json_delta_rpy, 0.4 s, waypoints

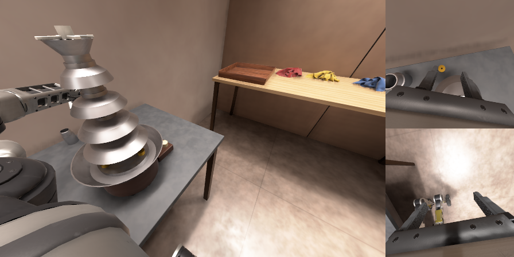R 388 -309 254, 0 0 -100, 0 -100 0, 110. L 344 800 113, 29 52 -80, 88 -48 0, 55. Base. Head 31 38. Camera 114 45 466, 67 41 -61, 52 -85 0

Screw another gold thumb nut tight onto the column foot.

{"right": {"position": {"x": 0.0, "y": 0.0, "z": -0.1}}, "left": {"position": {"x": -5.9, "y": 34.1, "z": -59.4}, "rotation": {"roll": 2.9, "pitch": -1.4, "yaw": 0.4}}, "base": {"forward": 0.0, "left": -0.1, "turn_left": 0.0}}
